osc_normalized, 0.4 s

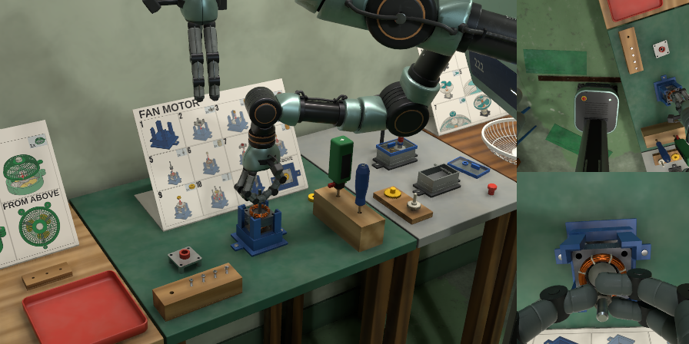R 477 -320 116, 0 0 -100, 94 35 0, 3, tips 0 -13 130, 12 3 128, -12 11 131. L 638 -15 556, 0 -1 -100, 1 -100 1, 126, tips 0 75 145, 12 -74 147, -12 -74 147. Base. Camera 744 1022 964, -17 -85 -49, -98 18 1

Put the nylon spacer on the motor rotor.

[0.004, -0.003, -0.136, 0.000, 0.000, 0.000, 1.00, 0.000, 0.000, 0.000, 0.000, 0.000, 0.000, 0.000, 0.000, 0.000, 0.000, 0.000, 0.000, 0.000, 0.000, 0.000, -1.00, 0.000, 0.000, 0.000, 0.000, 0.000, 0.000, 0.000, 0.000, 0.000, 0.000, 0.000, 0.000]
